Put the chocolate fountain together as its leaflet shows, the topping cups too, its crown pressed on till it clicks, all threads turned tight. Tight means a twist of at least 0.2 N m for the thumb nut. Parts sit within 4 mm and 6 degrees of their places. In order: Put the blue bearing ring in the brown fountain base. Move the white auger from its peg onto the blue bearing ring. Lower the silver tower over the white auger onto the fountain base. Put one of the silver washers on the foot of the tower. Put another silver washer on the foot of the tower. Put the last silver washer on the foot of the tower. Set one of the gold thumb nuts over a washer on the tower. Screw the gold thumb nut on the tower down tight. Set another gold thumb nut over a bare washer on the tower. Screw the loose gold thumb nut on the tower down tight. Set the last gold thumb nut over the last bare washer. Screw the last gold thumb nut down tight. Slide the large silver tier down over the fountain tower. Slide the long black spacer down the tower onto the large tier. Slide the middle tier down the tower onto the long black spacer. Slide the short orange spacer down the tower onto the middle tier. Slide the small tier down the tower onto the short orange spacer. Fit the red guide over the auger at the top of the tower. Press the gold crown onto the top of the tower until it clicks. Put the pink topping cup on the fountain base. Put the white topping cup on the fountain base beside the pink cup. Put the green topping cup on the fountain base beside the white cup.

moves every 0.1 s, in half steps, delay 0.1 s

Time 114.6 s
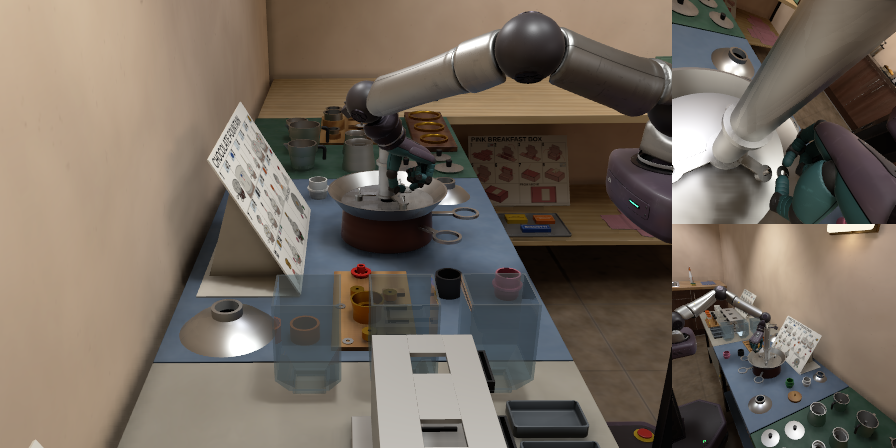C523 R539635599500600500585500553005t517532606i518559608m506544568r490541561l478540555e574550524

hold
hold
R499500504
R497502507502500498500
R496504509503500496500
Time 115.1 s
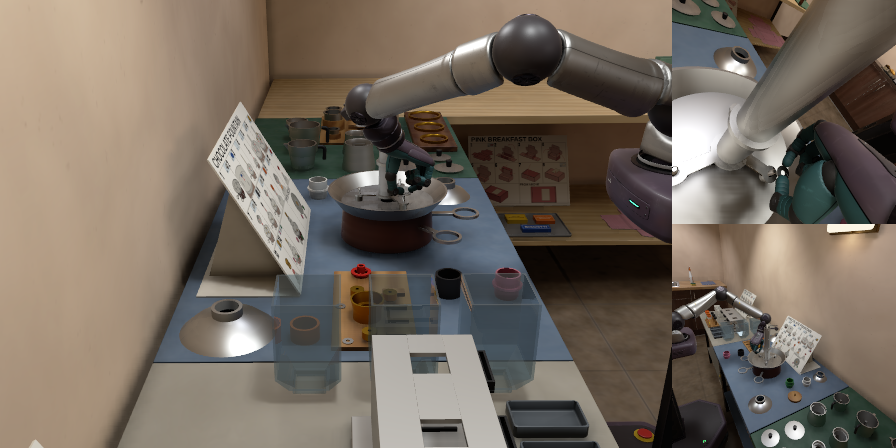C523 R538636600500600500585500553005t517532606i518559608m506544568r490541561l478540555e574551525

R496504509
R497504507502500498500
hold
hold
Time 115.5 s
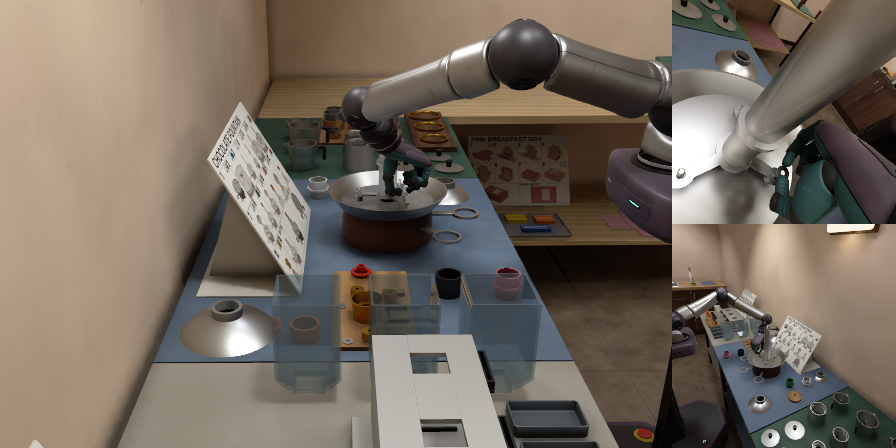C523 R538637601502600501585498553005t517532606i518559608m506544568r490541561l478540555e573552525

R502500502
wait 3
R504506503
R504510503
R504512503
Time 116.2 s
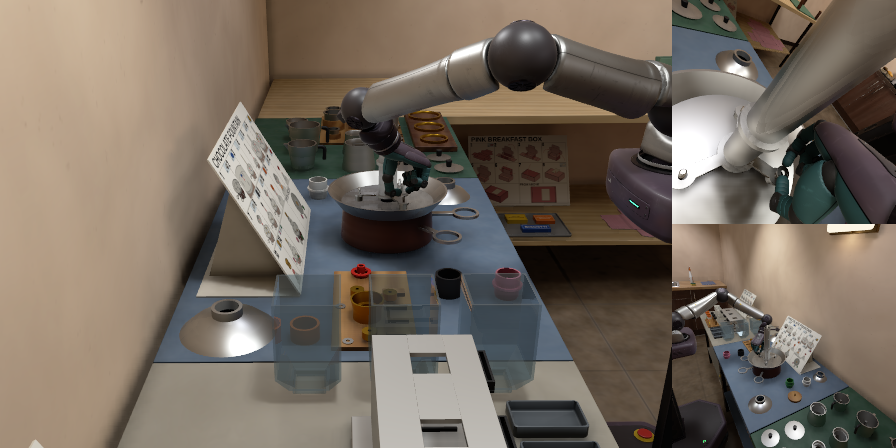C523 R538638601502600502585498553005t517532606i518559608m506544568r490541561l478540555e573553526

R502506500
hold
R502500500
hold
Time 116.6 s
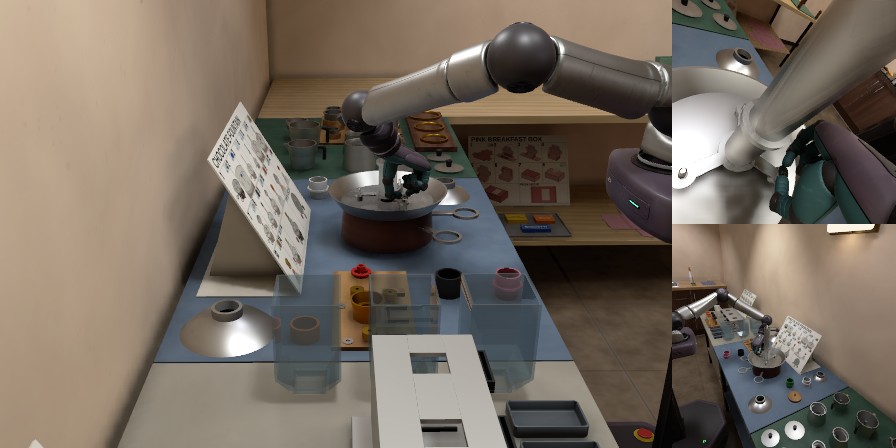C523 R538639601502600502585498553005t517532606i518559608m506544568r490541561l478540555e572553526

hold
R502504500
R502508500
R502512500
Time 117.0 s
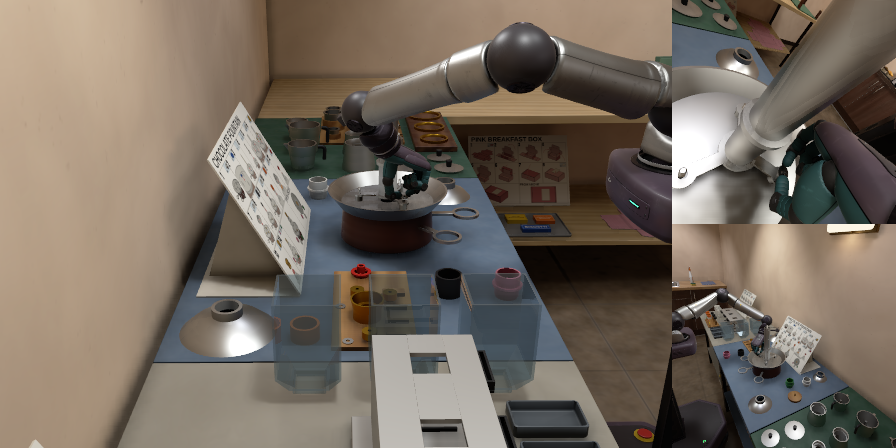C523 R538639601502600502585498553005t517532606i518559608m506544568r490541561l478540555e572553526

R502512502
R502510502
hold
hold
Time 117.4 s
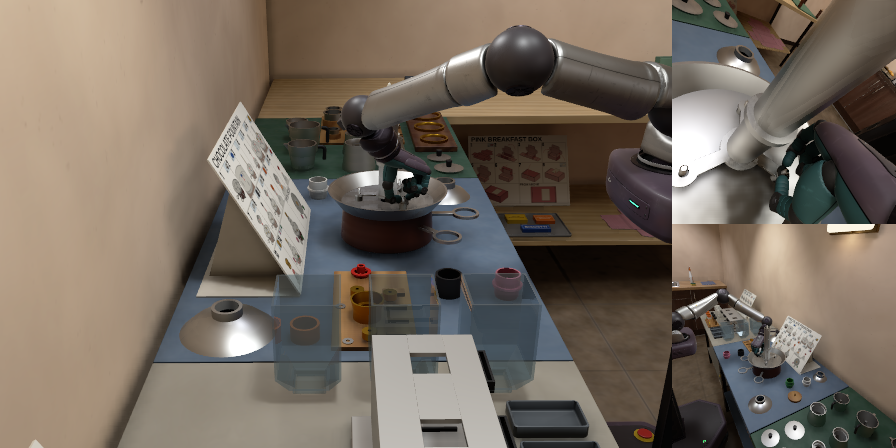C523 R538641601502600502585498553005t517532606i518559608m506544568r490541561l478540555e572555526

R502500500
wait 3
Rt499500500
Rt500501500i500499500
Rt500499500i500501500
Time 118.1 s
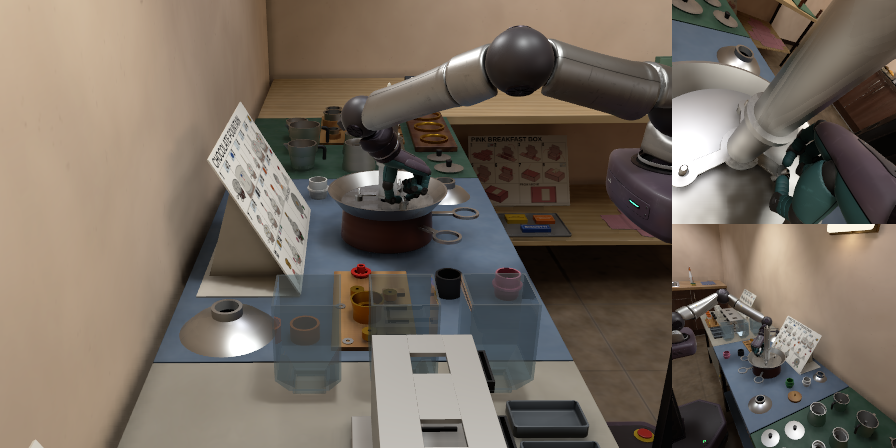C523 R538641601502600502585498553005t517532606i518559608m506544568r490541561l478540555e572555526

Rt500496501i499504500
R502498500500500498500t500494501i499506500
Ri499506500m500500502r500500502l500500502
Rt500497500m500500504l501499503
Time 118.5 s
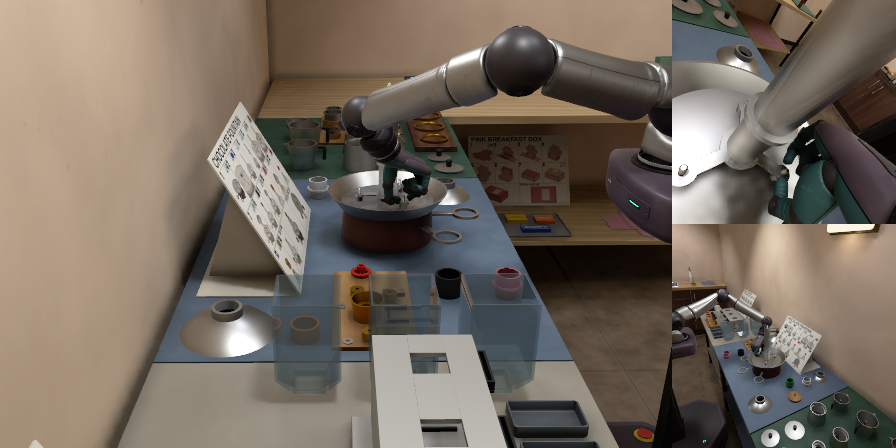C523 R538641601502600502585497553013t517527607i517565608m506544569r490541562l478540555e572555526

R502500502t500500499m500500505r500499503l501498503
R502498502r500500502l500499503
R502488500m500500502r500500502
R504474499
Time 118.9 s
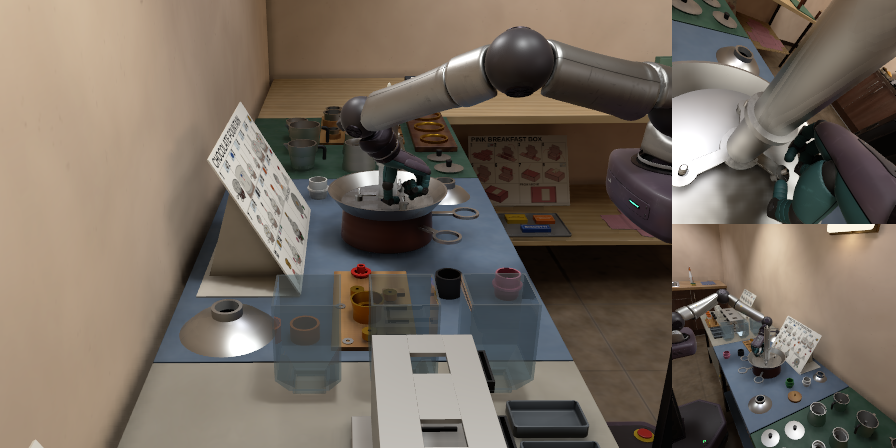C523 R538641601503600502585497553013t517527606i517567608m506544573r490540565l479539559e572555526

R510460488r500500501e514480482
R516452479
R518454471
R517460473
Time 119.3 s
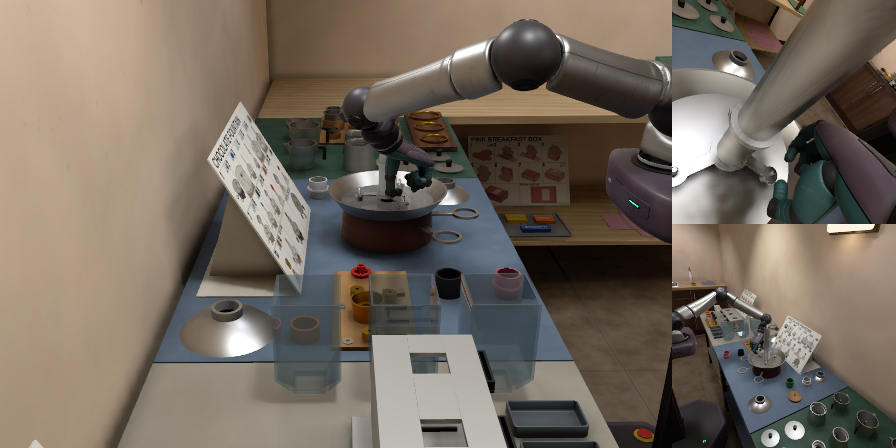C523 R539634599502600502585497553013t517527606i517567608m506543574r490540566l478539559e575551522

R514474480
hold
hold
hold
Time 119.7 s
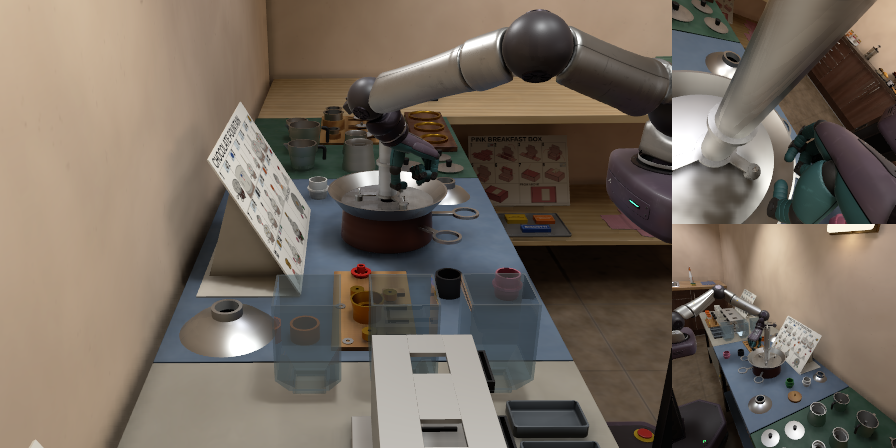C523 R541631596502600502585497553013t517527606i517567608m506543574r490540566l478539559e577548520

hold
R499498496500490502500
R496498489500480502500
R490498476500462502500
R484498464500448500500
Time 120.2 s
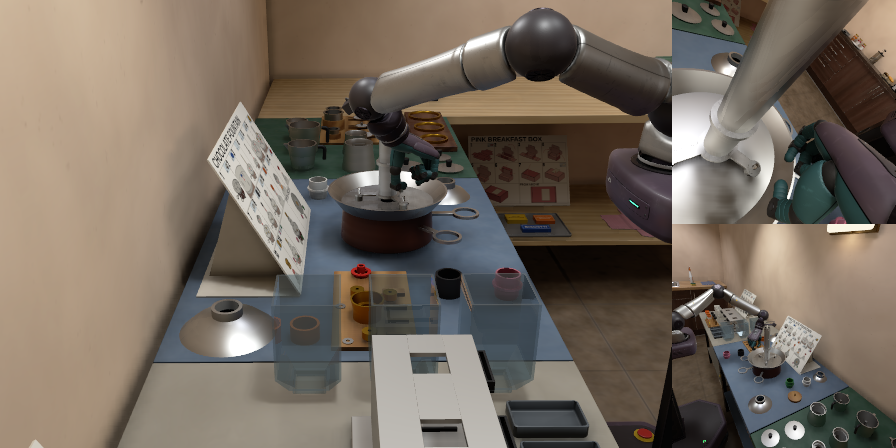C523 R540631595502600502582498558013t517527606i517567608m506543574r490540566l478539559e577548519

R478498453500436500500
R475498449500430500500
R473502446500426500500
R470502445500426500500
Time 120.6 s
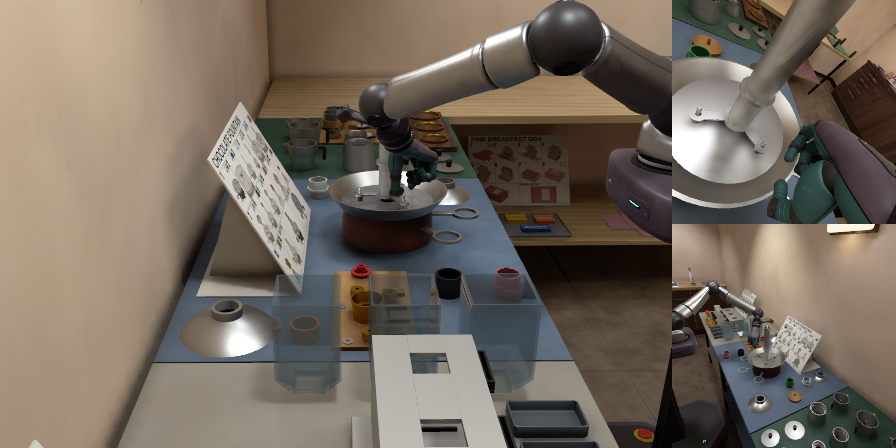C523 R536631587501600502553498585013t517527606i517567608m506543574r490540566l478539559e586543509

R468504443500426500500
R468506443500426500500
R468508441498426502500
R466508441498426502500
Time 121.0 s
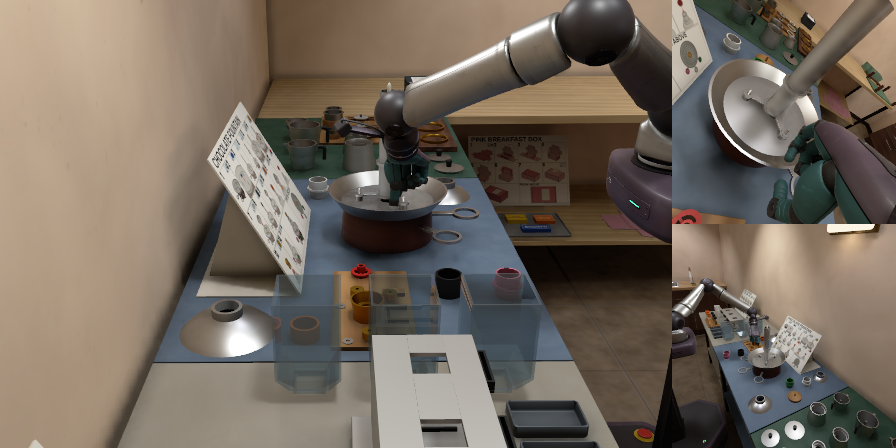C523 R531632577500600502515498599013t517527606i517567608m506543574r490540566l478539559e593538504

R464510440498426502500
R464510440500426500500
R464512440500426500500
R462512440500426502500
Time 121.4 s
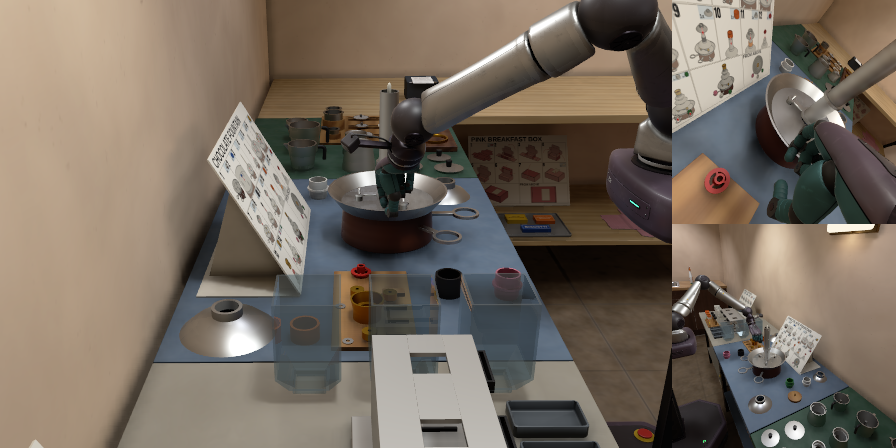C523 R525634568500600501475499597013t517527606i517567608m506543574r490540566l478539559e598533503

R462514440500424502500
R462514440500424502500
R464514440500426500500
R462516440498426500500
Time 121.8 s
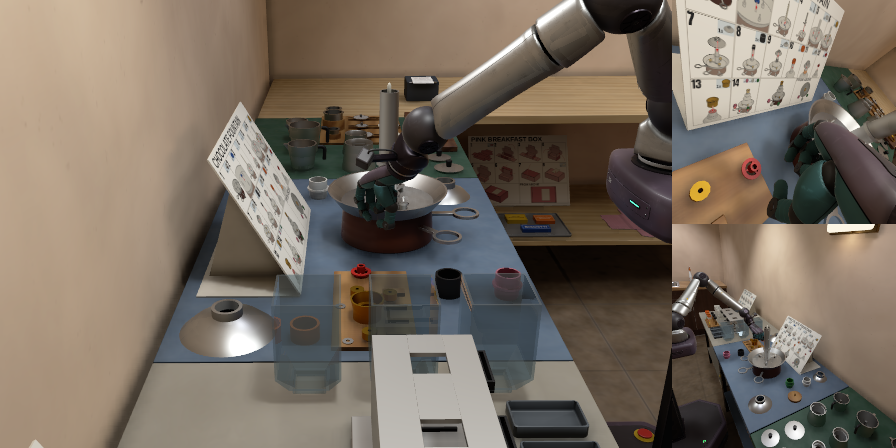C523 R520636559499600501442499581013t517527606i517567608m506543574r490540566l478539559e599529505

R462516442498426500500
R462518442498426502500
R464518442498426502500
R464520442498426502500
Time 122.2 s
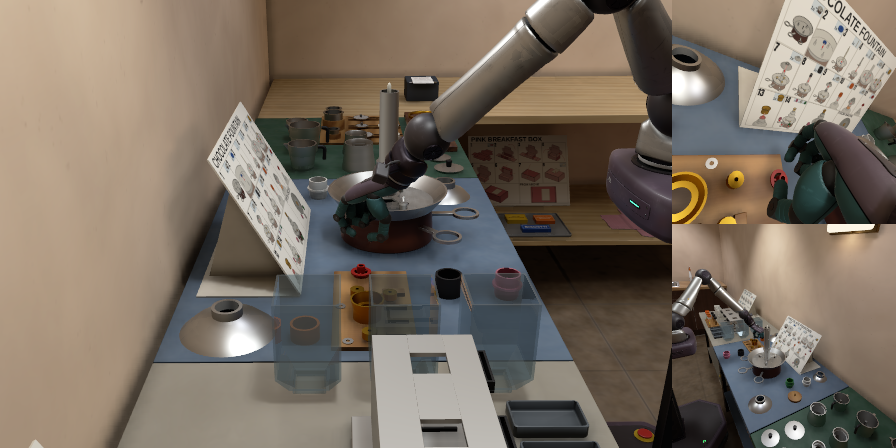C523 R514639550500600501414500552013t517527606i517567608m506543574r490540566l478539559e597524514

R464522444498426500500
R465526447500426500500
R469530449498430500500
R472534454498436502500
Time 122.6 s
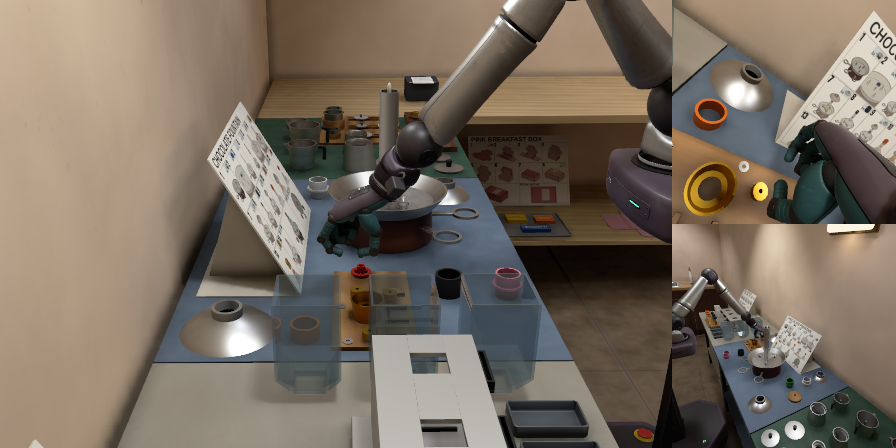C523 R508643540500600501401500513013t517527606i517567608m506543574r490540566l478539559e590521530

R480538468498450502500
R486544479498466502500
R494548491
R498552498498492500500
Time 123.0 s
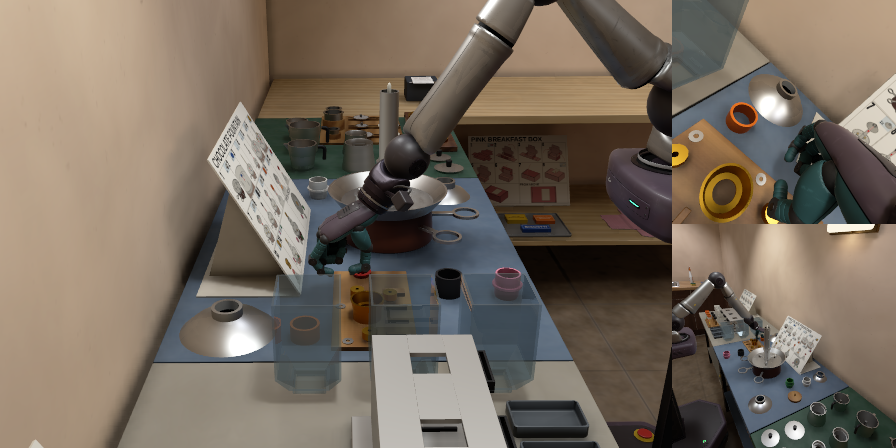C523 R504651534500600500401500485013t517527606i517567608m506543574r490540566l478539559e581526547

R500538500
hold
hold
hold
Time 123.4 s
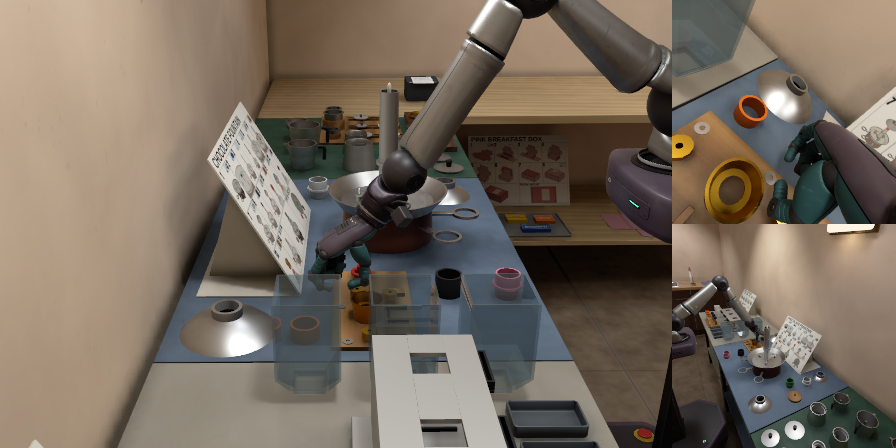C523 R504656534500600500401500484013t517527606i517567608m506543574r490540566l478539559e579530548

hold
R502506502
R504516503
R504528501
R502534500
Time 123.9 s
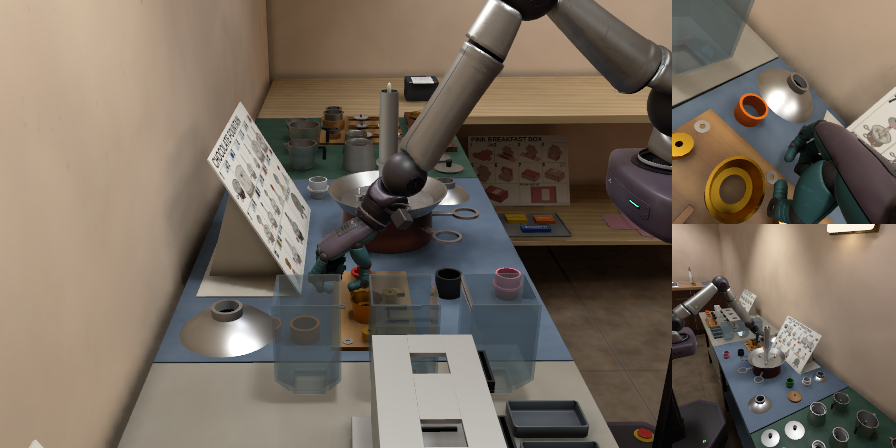C523 R504657534500600500401500484013t517527606i517567608m506543574r490540566l478539559e578530548

R502536500
R500530500
R502524500
R502514500
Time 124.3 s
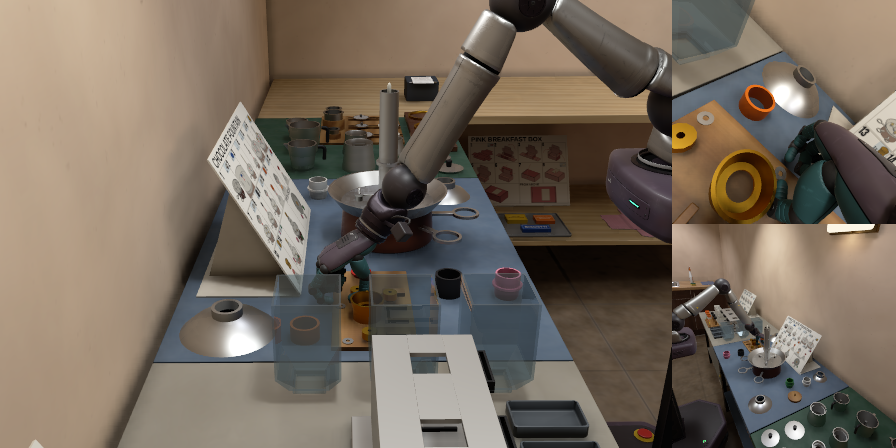C523 R504663534500600500401500484013t517527606i517567608m506543574r490540566l478539559e576534546

hold
hold
R502500502
hold
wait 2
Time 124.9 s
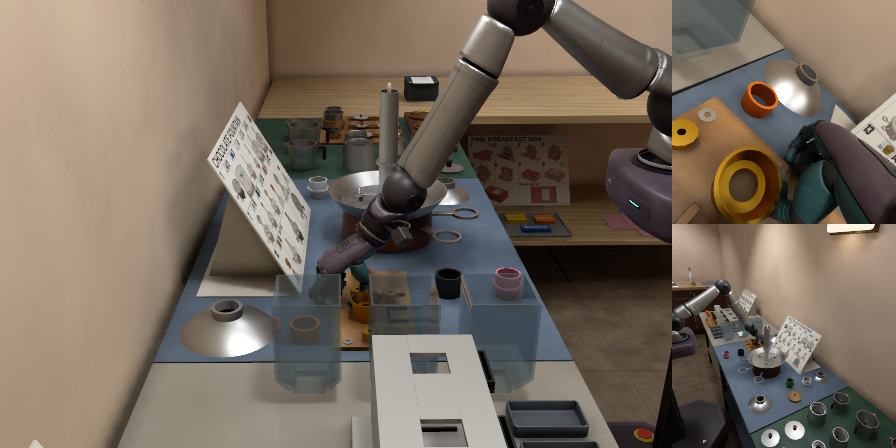C523 R504664534500600500401500484013t517527606i517567608m506543574r490540566l478539559e575536545

R502498502
R501498504
hold
hold
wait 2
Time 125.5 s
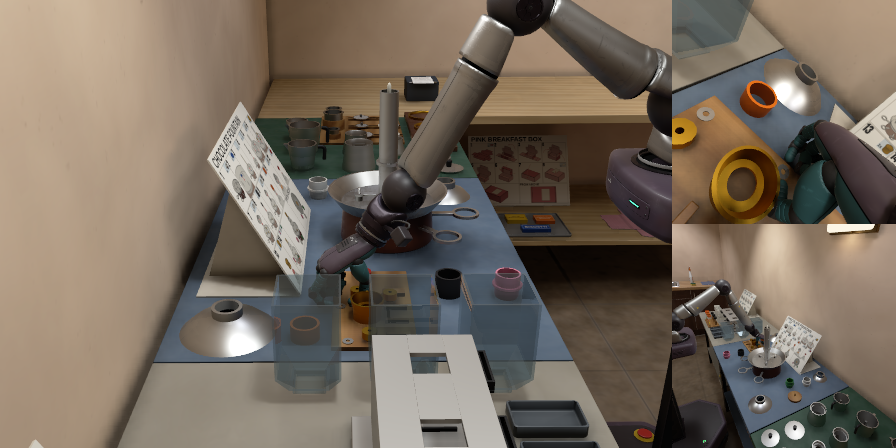C523 R504664535500600500401500484013t517527606i517567608m506543574r490540566l478539559e575536546

Rt501505500i501495500
hold
Rt500504500i500499499
Rt500502500
Ri500501499
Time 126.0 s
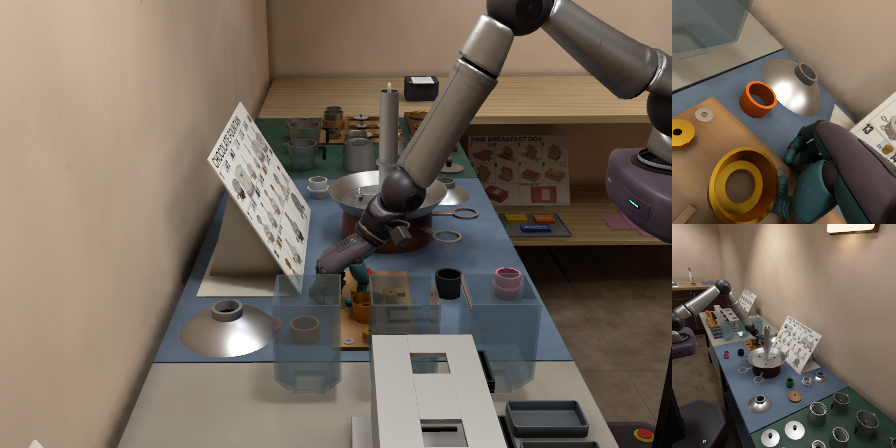C523 R504664535500600500401500484008t518532606i517565608m506543574r490540566l478539559e575536546

Rt500498500i500499500
Rt500499499i501497499m500500499r500500499l501500499
Rm500500497r500500497l501500498
Ri500497499l501500497
Rt500501500i500498500m500500497r500500497
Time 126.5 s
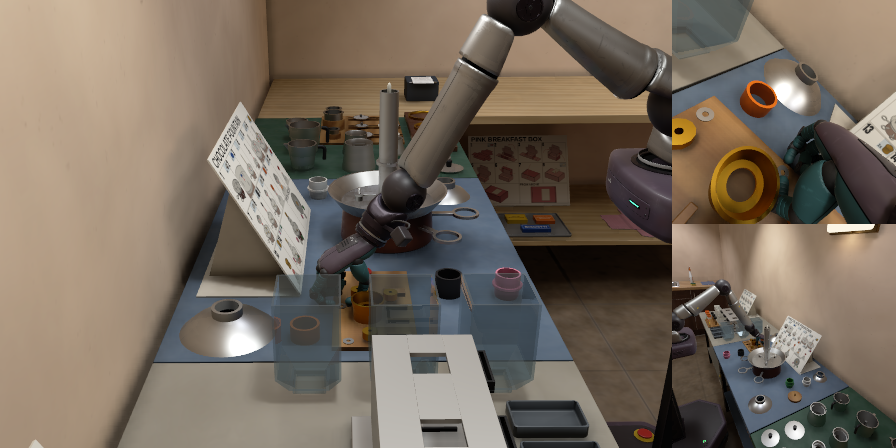C523 R504664535500600500401500484007t518532605i518563607m506543573r490540565l479539558e575536546

Rt500503501i500497501m500500503r500500503l500500502
Rt500504501i500496501
Ri500496501
Rt500503500i500498500
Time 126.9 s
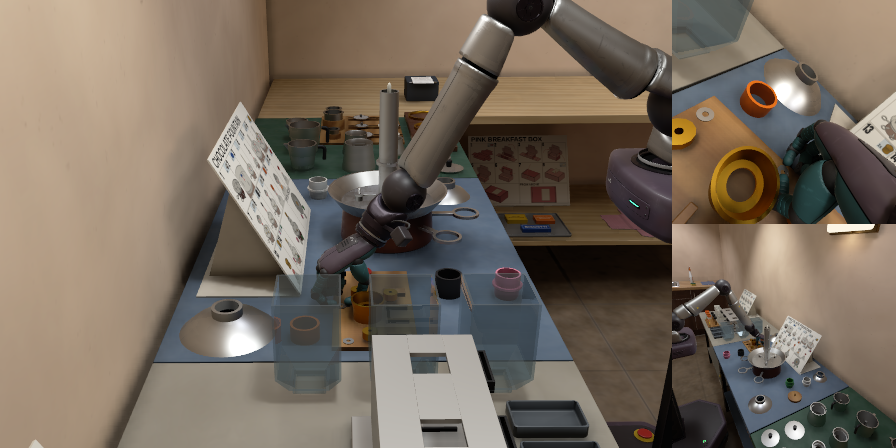C523 R504664535500600500401500484002t518535606i518559608m506543574r490540566l479539559e575536546

Ri500501499
Rt500502500
Rt500498500i500498499
Rt500498500i501496500m500500498r500500498l500500498
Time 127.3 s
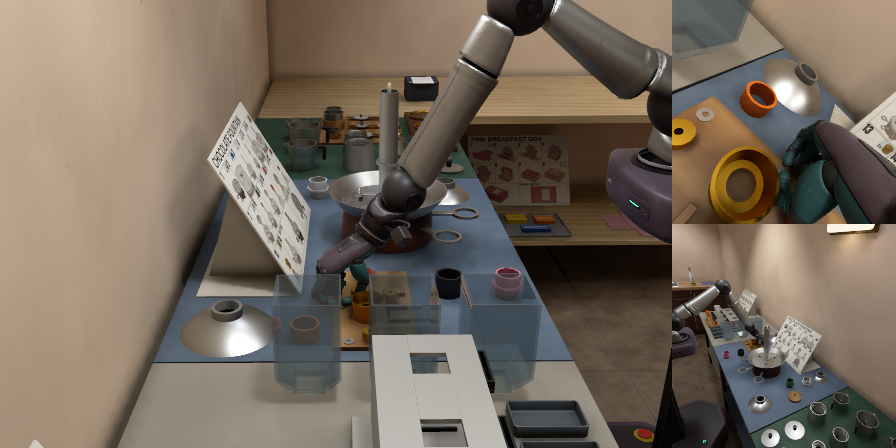C523 R504664535500600500401500484000t518537606i518560607m506543574r490540566l479539559e575536546

Rm500500497r500500497
Rt500500499m500500497l500500497
Rt500501500i500498500m500500497r500500497
Rt500502500m500500497l500501498
Rr499501498
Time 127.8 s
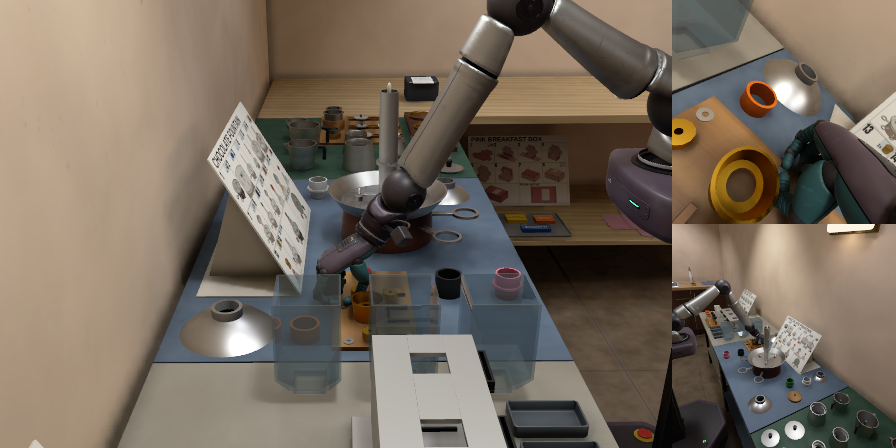C523 R504664535500600500401500484000t518537605i519554607m507544569r491540562l478540556e575536546

Ri500499500
Rt500501500
Ri500499500
Rt500501500i500499500
Rt500501500
Ri500499500
R502496502t500501500
R502494502i500499500
R502490500t500501500
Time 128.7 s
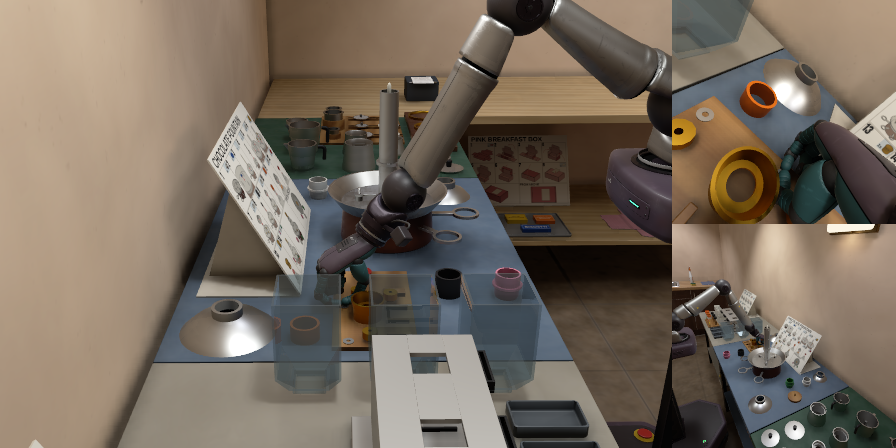C523 R504664535500600500401500484000t518539606i519553607m507543569r490541561l478540555e575536546

R502488500i500499500
R502490500t500501500
Ri500498499
Rt500501499
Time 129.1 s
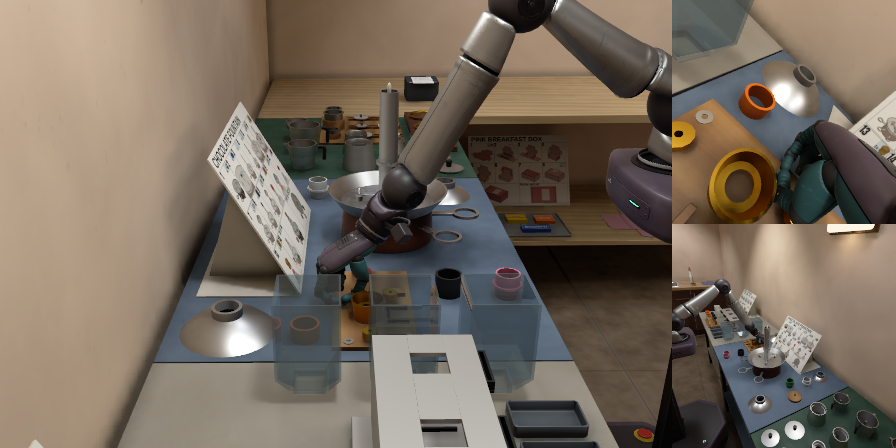C523 R504662535500600500401500484000t518539606i519552607m507543569r490541561l478540555e576535546

Rt500502499
hold
Ri500499500
R502494502t500499500i500501500
R502488502t500495501i499506501m500500502r500500502l501500501
R502484502t499490502i498513501m500501504r500499503l501499503
R502480500t499488502i498514501r500499505l500499504
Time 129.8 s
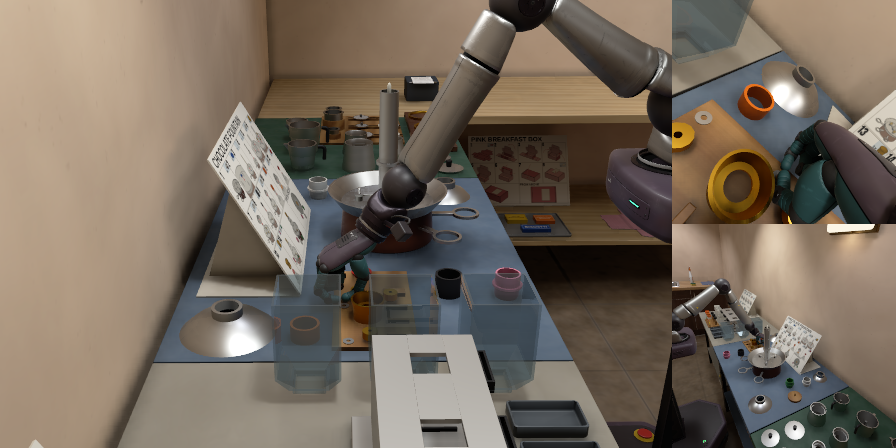C523 R504661535500600500401500484001t518535606i518558608m507544570r490541563l479540556e576534547

R502482500i499510500m500500502r500499503l500499503
R502482500t500495500m500500502r500500502
R502486502t500499499
R502488502
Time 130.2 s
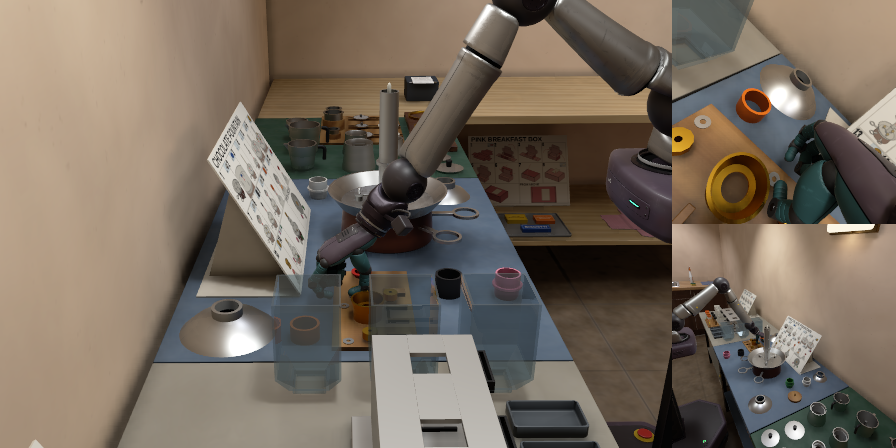C523 R504659535500600500401500484015t517526607i517568608m507544573r490540566l478539559e577532547

R502492502
hold
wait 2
R506504501500498502500
R512510500499496504500
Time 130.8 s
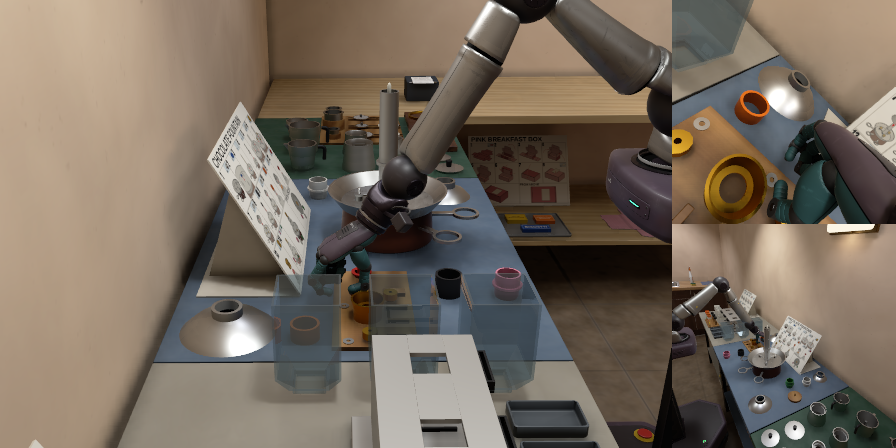C523 R504658535500600500401500484014t517527607i517568608m507544574r490540566l478539559e578531547

R514520501
R512524500499496504500
R506526501
R504522501
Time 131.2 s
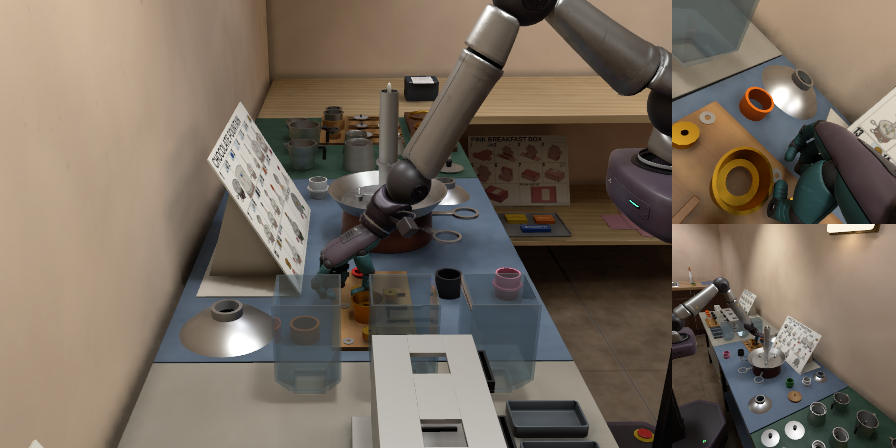C523 R506660535498600499402498482014t517527607i517568608m507544574r490540566l478539559e577533547

R502516500
R502510500
hold
hold
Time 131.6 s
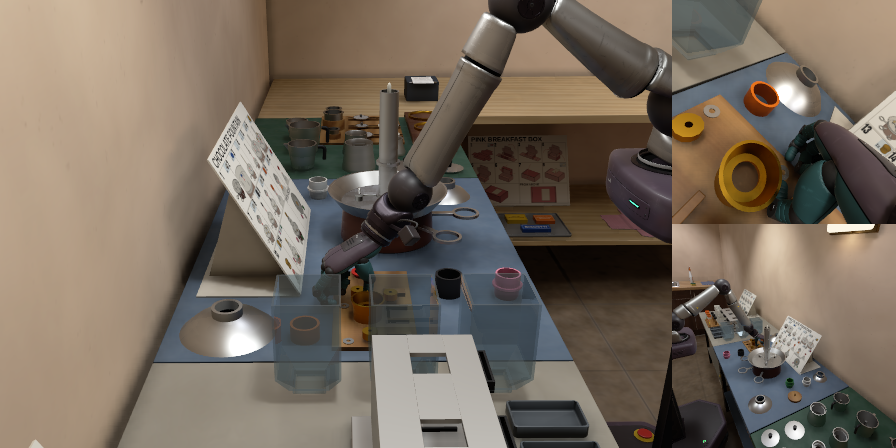C523 R506664535498600499402498482014t517527607i517568608m507544574r490540566l478539559e575535546

hold
hold
R502498502
R501498504500500502500
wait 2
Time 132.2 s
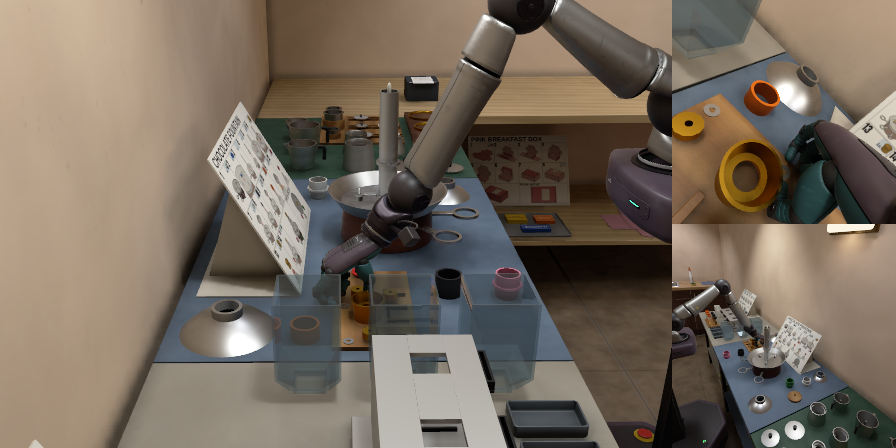C523 R506664535497600499402497482014t517527606i517568608m507544574r490540566l478539559e575535546

R502500502
hold
hold
Rt500499500
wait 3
Rt500504500i500495500
hold
Ri501495500
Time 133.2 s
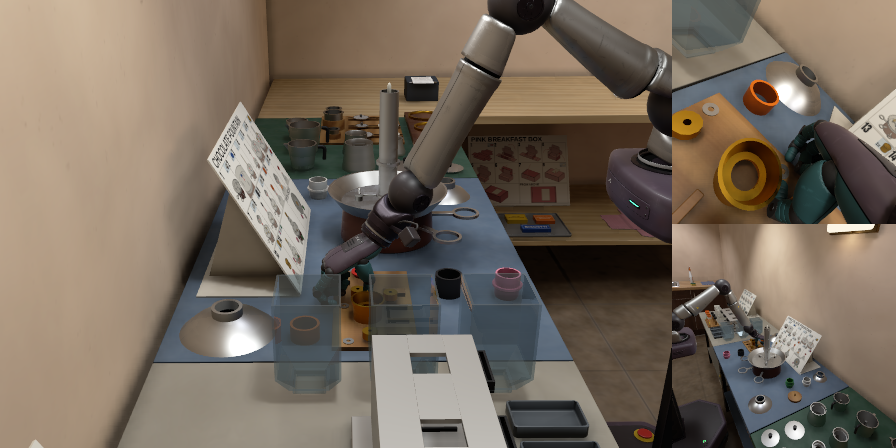C523 R506664535497600499402497482012t517528606i517565608m507544574r490540566l478539559e575535546

Rt501503500i501495500
Ri501495500
Rt500502500i500495500
hold
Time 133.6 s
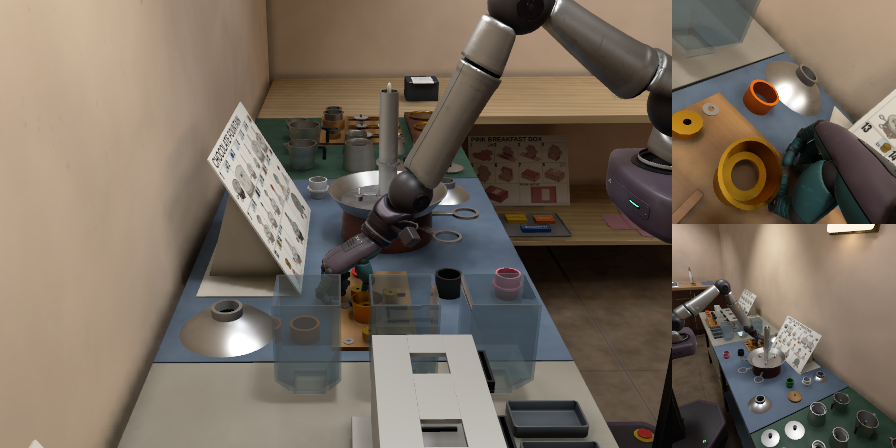C523 R506664535497600499402497482006t518531606i518560608m507544574r490540566l478539559e575535546

Rt500500499i500498499r500500499l500500499
Rt500501499m500499497r500500497l501501498
Rt501503499i501497499m500500497l501500497
Rt500503499m500500497r500500497l501500497
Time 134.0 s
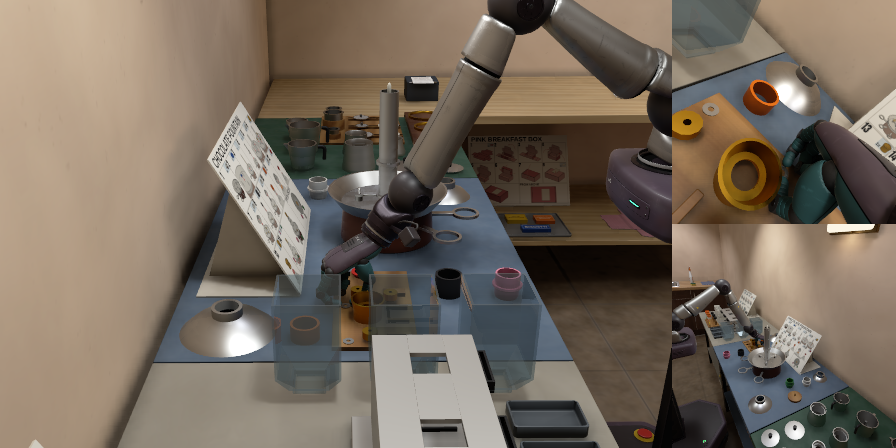C523 R506664535497600499402497482006t518531606i518559608m507544572r490540564l479539558e575535546

Rm500500497r500501498l500500498
Ri500496498r500501498
Rl500501499
hold
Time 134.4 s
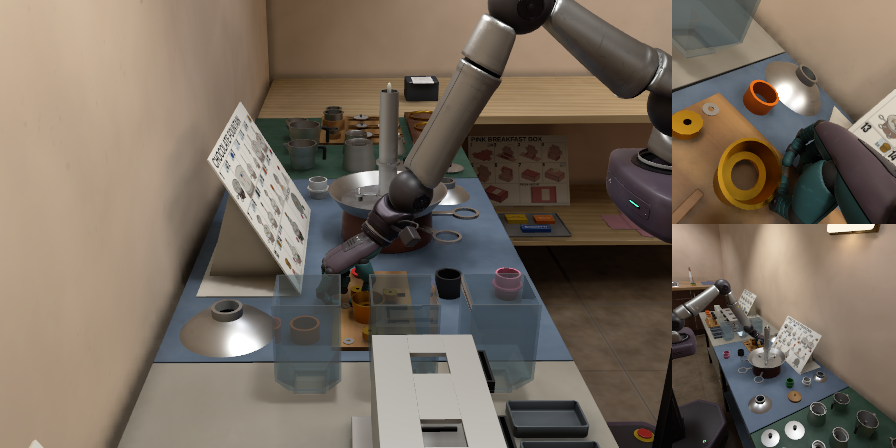C523 R506664535497600499402497482005t518532607i518560609m507544569r490541562l479539556e575535546

R502498500
R502494500
R502488500
R502482500
R502476502
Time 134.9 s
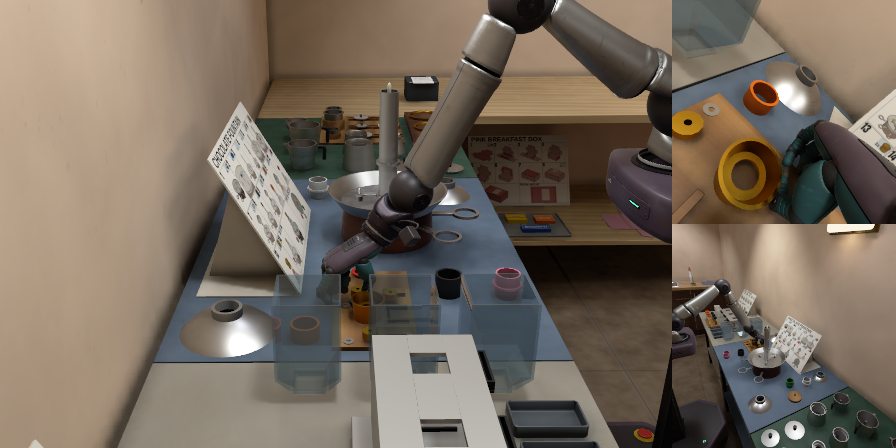C523 R506664535497600499402497482005t518532607i518560609m507544569r490541561l479540555e576535546

R500474502
R500476502
R502478502
R502484502
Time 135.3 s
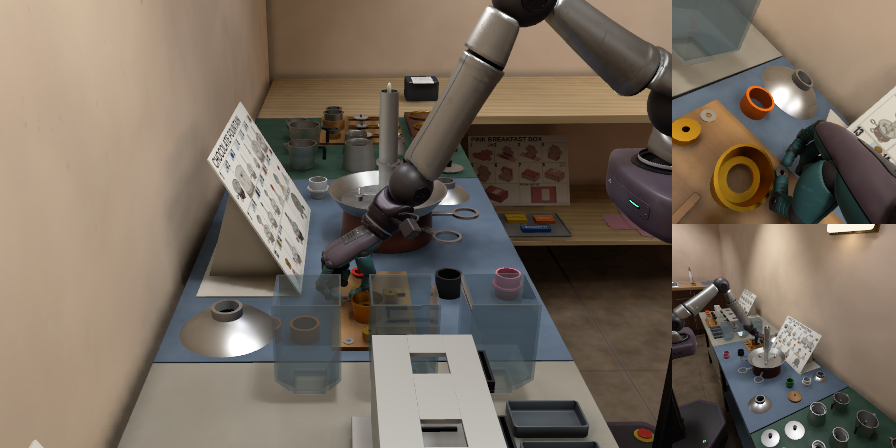C523 R506660535497600499402497482005t518532607i518560609m507544569r490541561l479540555e577532547

R502488500
hold
hold
hold
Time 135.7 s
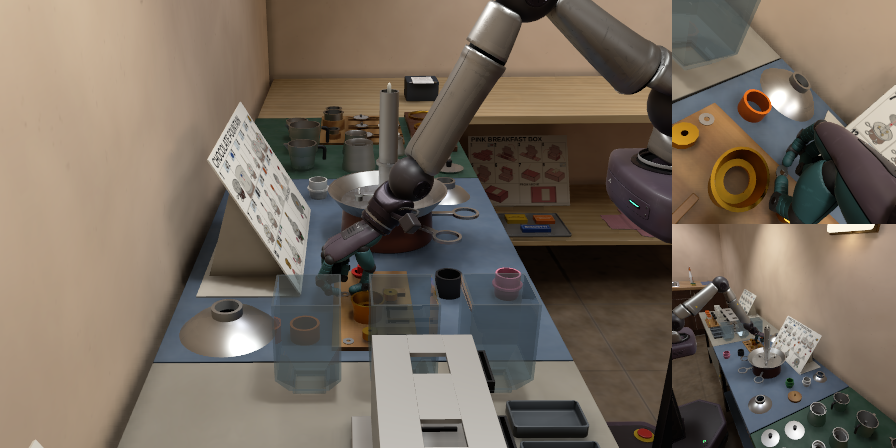C523 R506658535497600499402497482005t518532607i518560609m507544569r490541561l479540555e578531547

hold
R502480502
R505456505
R512426514
R522406524
